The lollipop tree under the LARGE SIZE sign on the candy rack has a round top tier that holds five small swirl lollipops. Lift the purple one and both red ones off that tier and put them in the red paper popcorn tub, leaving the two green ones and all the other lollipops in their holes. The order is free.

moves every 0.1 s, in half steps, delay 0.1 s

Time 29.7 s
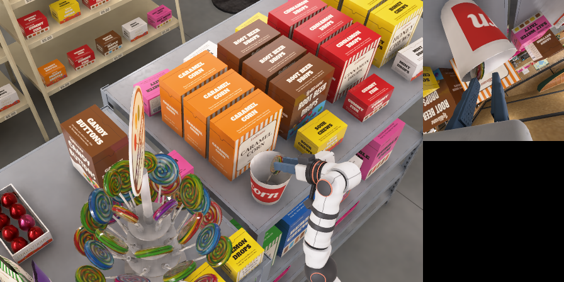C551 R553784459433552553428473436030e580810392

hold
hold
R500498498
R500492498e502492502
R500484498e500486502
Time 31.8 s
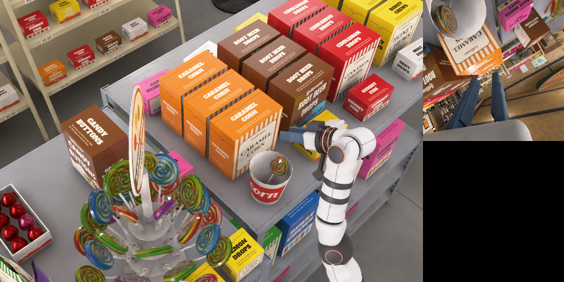C551 R553748459433552553428473436030e583773391

R500460496e500462502
R500458498e502458500
R498458498e500460502
R500458496e500460502
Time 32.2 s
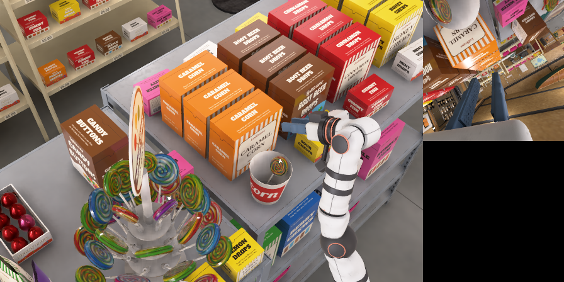C551 R553739459433552553428473436030e583764391

R500460496e500462502
R500458496e504460500
R500460498e502460502
R500460498e500460502
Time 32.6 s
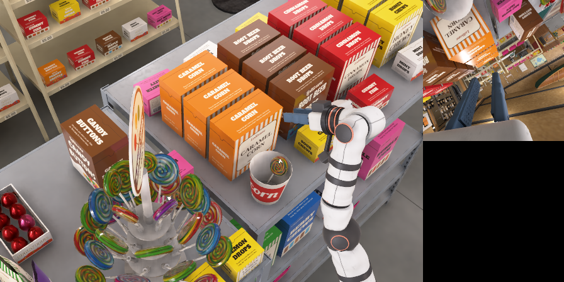C551 R553730459433552553428473436030e583755391

R500460496e500460502
R498458496e502460500
R498460496e500462502
R500458496e502460502
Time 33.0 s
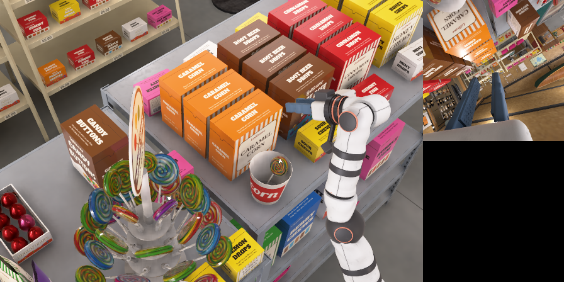C551 R553721459433552553428473436030e583746391

R500458498e502460502
R500458498e502460502
R500460496e500460502
R500460496e500462502
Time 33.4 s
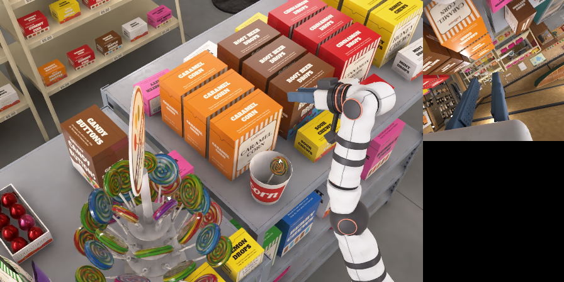C551 R553712459433552553428473436030e582737391

R500462496e498464504
R500466496e493468505
R500472496e487476508
R498480498e491482505
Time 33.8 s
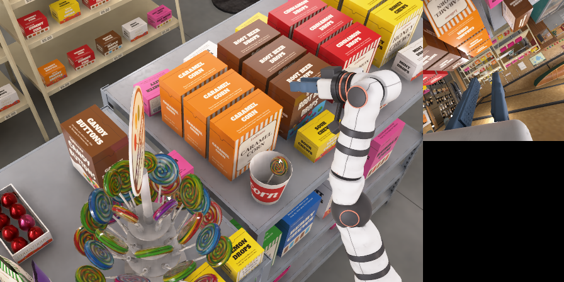C551 R553704459433552553428473436030e580730392

R498488498e500488502
hold
hold
R499498494500500500540
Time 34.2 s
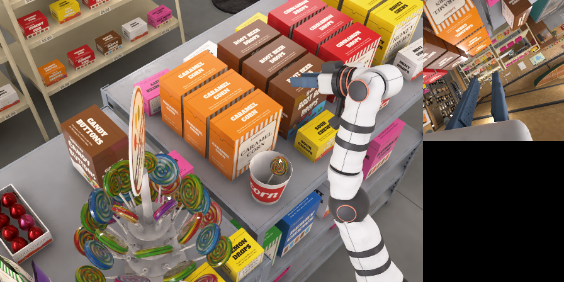C551 R553702459433552553428473436030e580728392

R486494484502502498540
R471490472502504498540
R453488456502506498527
R438488444502508498500
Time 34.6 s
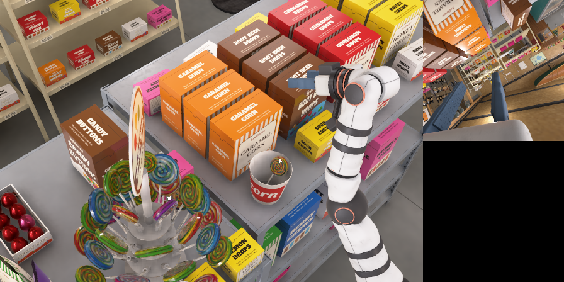C551 R550701457434552555427474437070e578728390

R431488435502508500500
R430490431502506504500
R430492427501504506500
R432496425501502506500
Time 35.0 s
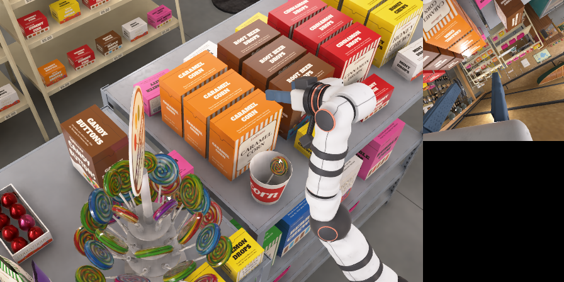C551 R533699441437550560423474442075e565732380

R435498422501500508500
R437500418499498508500
R438504416497496510500
R440506414497494512500
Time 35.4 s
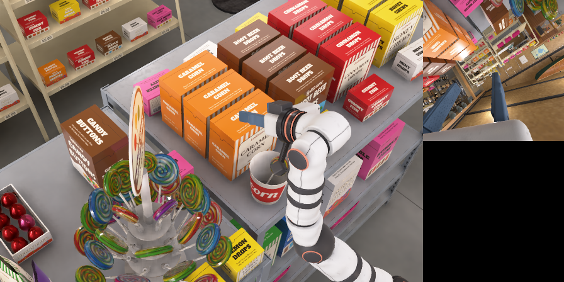C551 R520699426435547561424470442075e559736372

R444510415497492512500
R446512413497490512500
R446512411495488511500
R449514409495488511500
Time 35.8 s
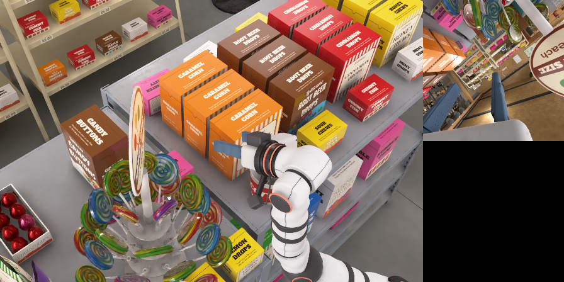C551 R507701408429542556430462440075e553742362

R453518408493486509500
R455518406493484509500
R457520406495482507500
R462522411496482503500
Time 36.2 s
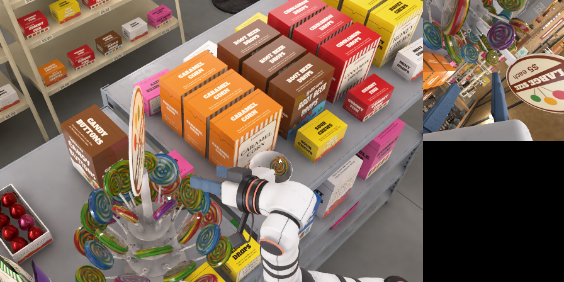C551 R494706385419538545441452435075e549750350

R471520426498482502500
R479516443500486500500
R492508467500492498500
R501502488
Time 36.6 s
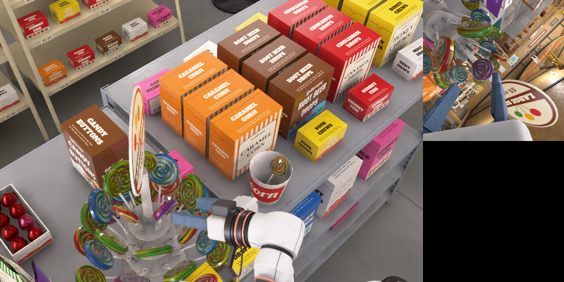C551 R487710371415538536449451429075e549754344

hold
hold
hold
hold
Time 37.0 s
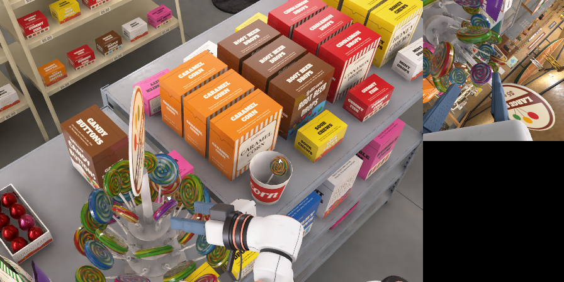C551 R487710371414538535449451429075e549754345

hold
R504496497
hold
R504498497
hold
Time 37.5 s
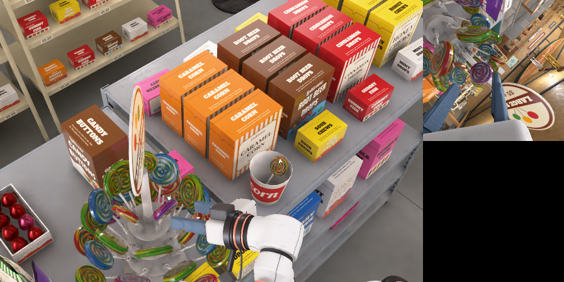C551 R488710371414538535449451429075e549753345

hold
R488506503
R471514509
R460518513
R458520513
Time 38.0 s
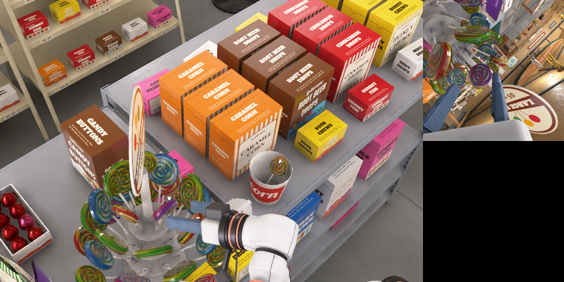C551 R483712372414538535449451429075e548755346

R466516512
R477512507
R489508507
R499508508
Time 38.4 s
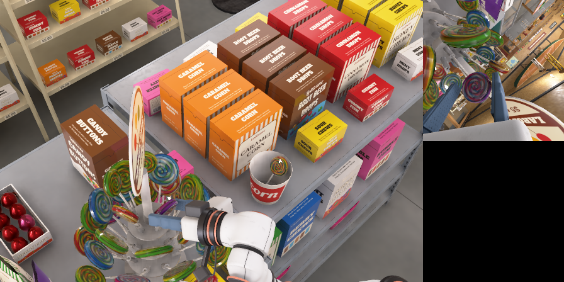C551 R476716375415539535449451429075e548756348

R503504504
hold
hold
hold
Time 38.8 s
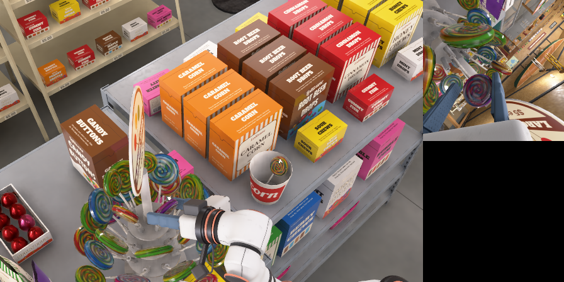C551 R475717377414538535449451429075e547757349

R502498496500502500472
hold
hold
hold
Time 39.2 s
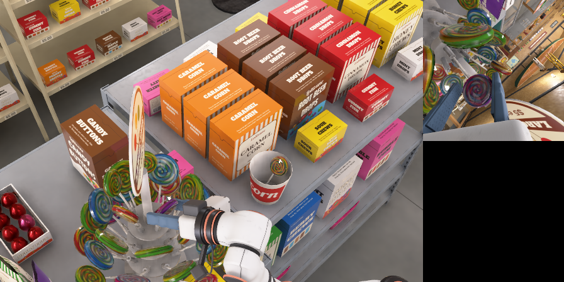C551 R475717377415538535449451429057e547757349

R504498497
hold
R504496497
R507486493
R509472491
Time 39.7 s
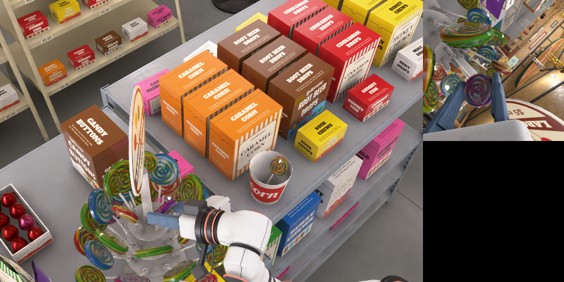C551 R476716377415539536449451429056e548756349

R512458487
R516450488500500502500
R522450505500502504500
R525454525497508508500
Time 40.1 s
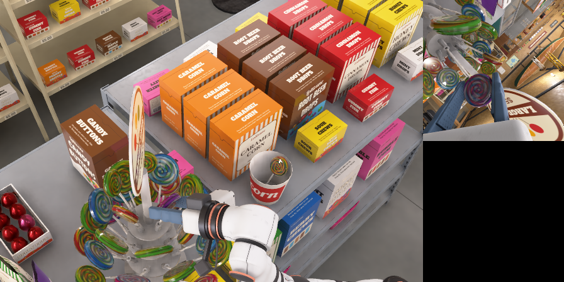C551 R478706376415538536448451430056e551746349

R530458548490516513500
R535460563486522518500
R537464563483524520500
R537468557481524520500
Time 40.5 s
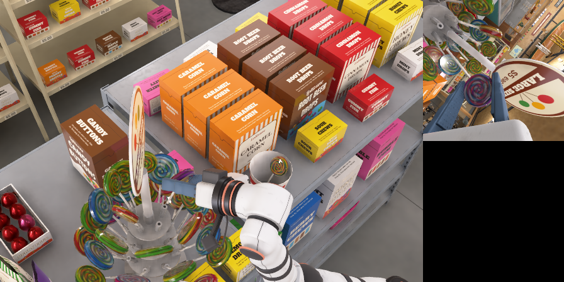C551 R485698389417532545446438444056e553742354

R536472553481524520500
R534476552481524522500
R536480555481526522500
R536484555481526520500
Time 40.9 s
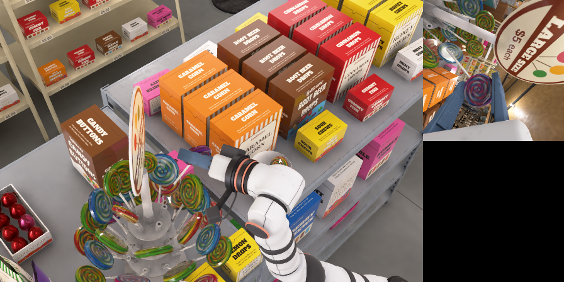C551 R491693400421527555448424462056e554741357

R537490557482526518500
R539494559482526518500
R543502564482528514500
R544512566482530512500
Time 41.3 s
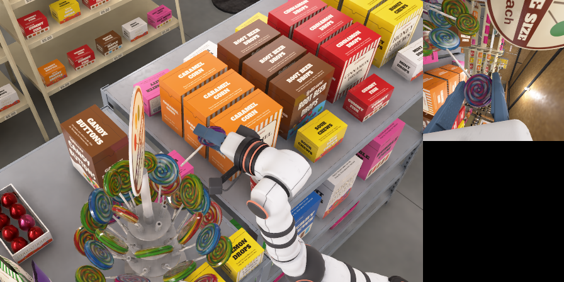C551 R501692416431526568454412487056e555740363

R544524566481530508500
R544534566479530504500
R547544564480530500500
R547552564478530495500
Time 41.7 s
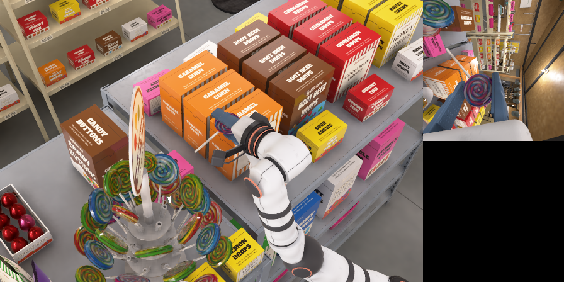C551 R510699431447534577457410510056e555742370

R547558562479530491500
R547566560479528487500
R548572556480526483500
R548574554480526481500
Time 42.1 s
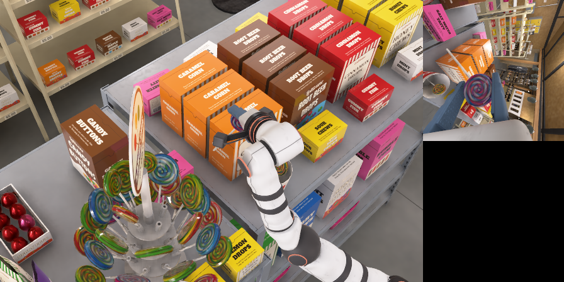C551 R520714446467551580454418534056e555746378

R548578552481524478500
R551580548479522475500
R551582546479520475500
R551580544481516474500
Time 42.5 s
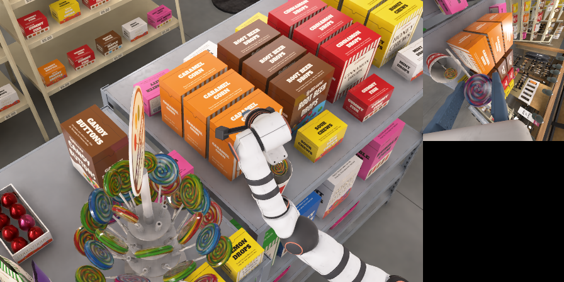C551 R530732458491566574449433554056e556751387

R552580540481514472500
R550576536481512474500
R543564527485508478500
R534548518488506484500
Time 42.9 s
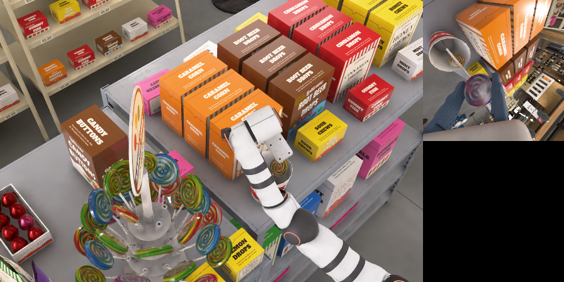C551 R541749467511575565442452566056e559758395

R521524507493504491500
hold
hold
hold
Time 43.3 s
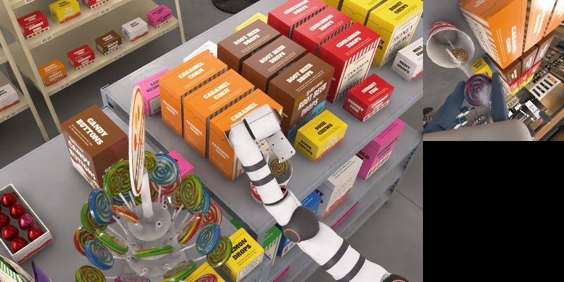C551 R543752468515577562441457568056e559759396

hold
R502506498e502504500
R502518498e502516500
R502530496e502530502
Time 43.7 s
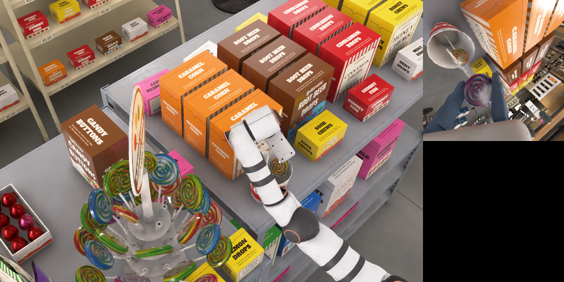C551 R543754468515577562442457569056e559759396

R502540496e502542502
R502550496e500554504
R502552496e500554504
R502548496e502548504
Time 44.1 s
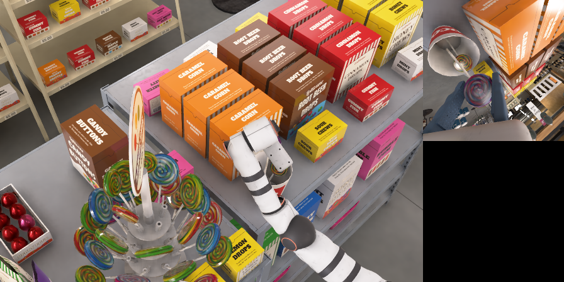C551 R543765468515577562441456568056e559772397

R502542496e502540502
R504540497e502540502
R504538497e502538502
R502540496e502538502
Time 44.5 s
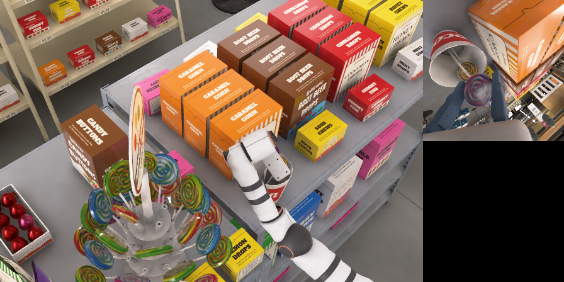C551 R543775468515577562441456568056e559782397

R502542496e502540502
R502542496e502542502
R502540496e502538500
R502532496e502528498
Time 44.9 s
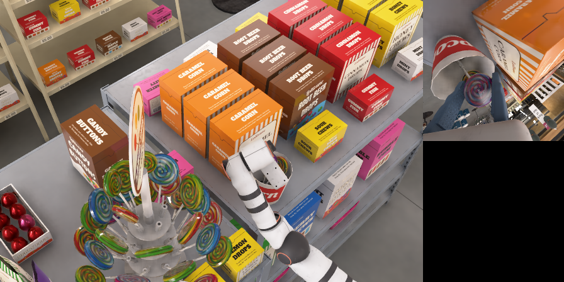C551 R543784468515577562441456568056e559789397

R502518496e504514497
R502506496
hold
hold
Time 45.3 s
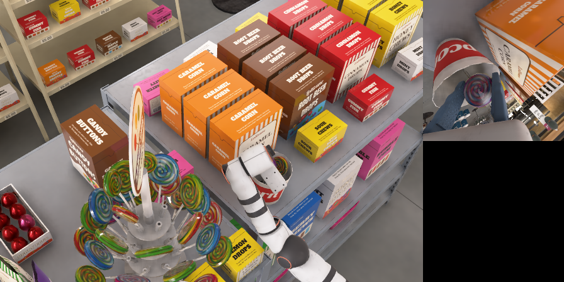C551 R543787468515577562441456568056e560793396

hold
R502500498500500500511
hold
R502498496
hold
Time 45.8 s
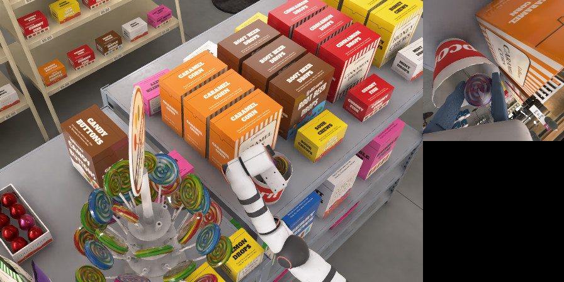C551 R543787468515577562441457568066e560793396

hold
R499490488
R497474475
R494460469502498502500
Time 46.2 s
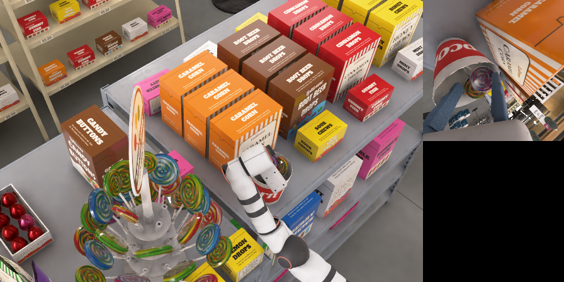C551 R542786467515577562441457568067e559791395

R489454471505498505500
R483450476510494513500
R474444481513490522500
R467444488517488526500
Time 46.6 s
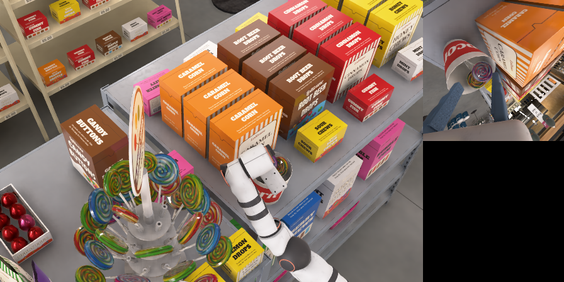C551 R539775461508574566443449564067e559785390

R463446491519486528500
R458450497519482528500
R456450499519482526500
R456450501519482524500
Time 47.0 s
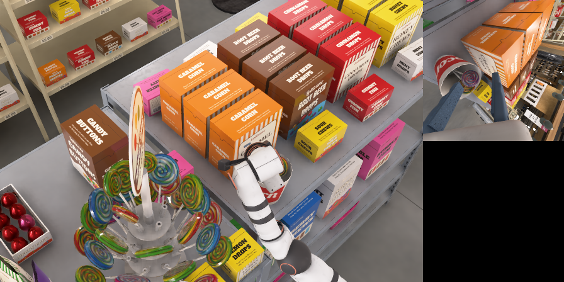C551 R530764460485564575449430549067e558783387

R456450501519480524500
R456450501519480524500
R456452501521480525500
R456452501521480523500
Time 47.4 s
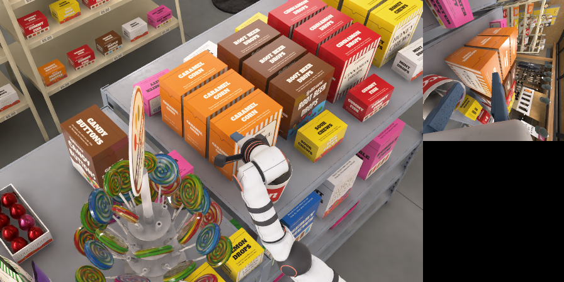C551 R521754461466550579456417534067e558782386

R456452499523480523500
R458452497523480523500
R460452497524480521500
R460452497524480521500
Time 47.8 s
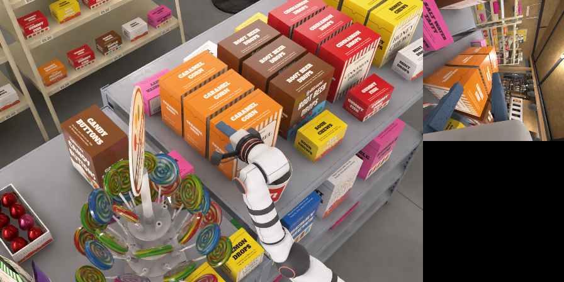C551 R509743461445527579470405511067e557784386

R462452495524480521500
R467456492524482521500
R471458490524484521500
R475464491520486519500
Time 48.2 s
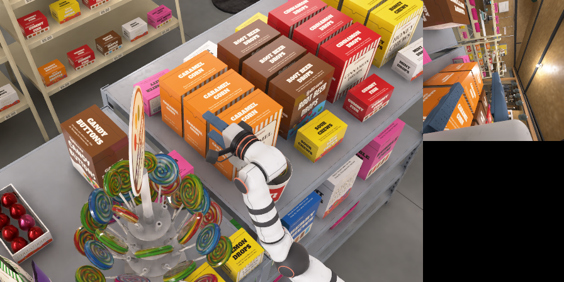C551 R501733460432503573485402491067e557786387

R483474492514490514500
R493484493509494509500
R498492496
hold
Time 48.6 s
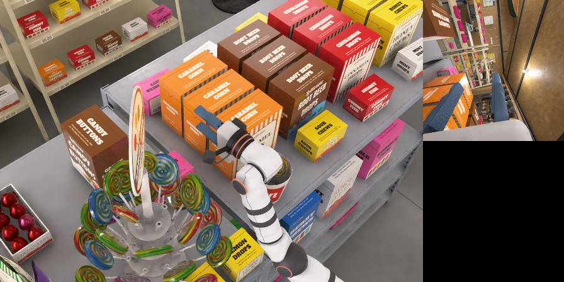C551 R497728459427491568495402482067e557787388

hold
hold
R504494497e500498504
R504484497e500488504
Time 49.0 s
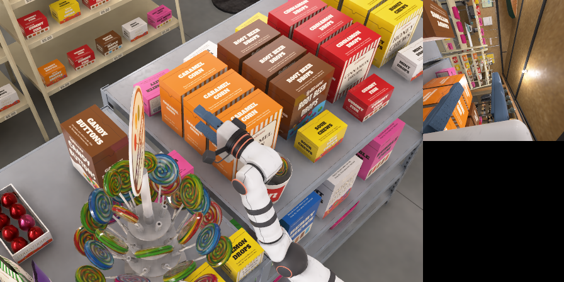C551 R497728460427491568495402481067e557787388

R502470496e502472502
R502458496e504458500
R502448496e506444499
R502448496e506446499
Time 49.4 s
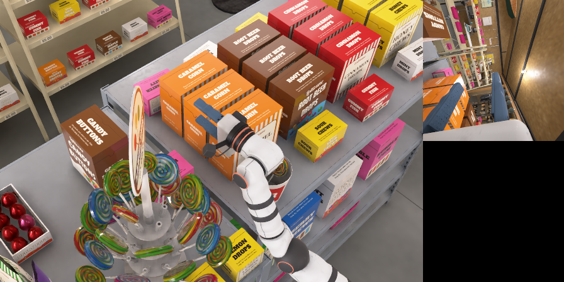C551 R497719460427490568495402481067e557778388

R504456497e502456502
R504460497e500462504
R502458498e502460502
R502454496e502456502
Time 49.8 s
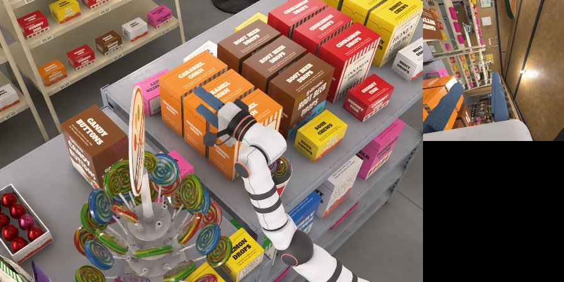C551 R497709460427491568495402481067e557768388

R503456494e500458502
R502458496e500460502
R502456496e502460502
R504462497e499468506
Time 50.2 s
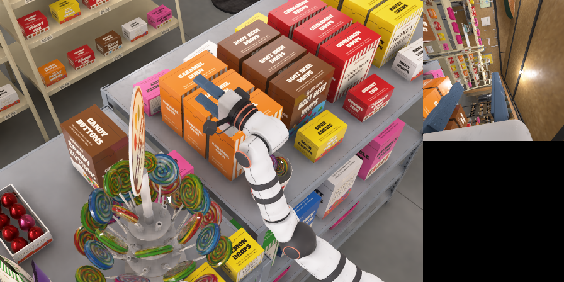C551 R497700459427491568495402481067e557759388

R502474496e497482508
hold
R502498498
hold
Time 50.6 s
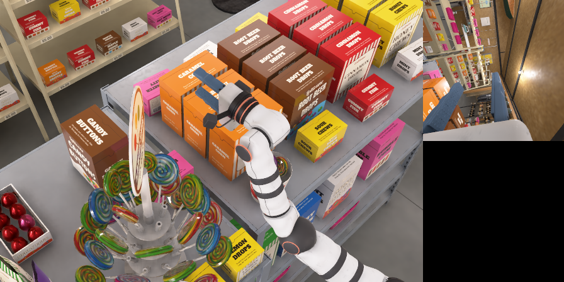C551 R497697460427491568495402481067e556757388

hold
hold
R503496494502500500500
R497492490504496500500
R487478476512490503500
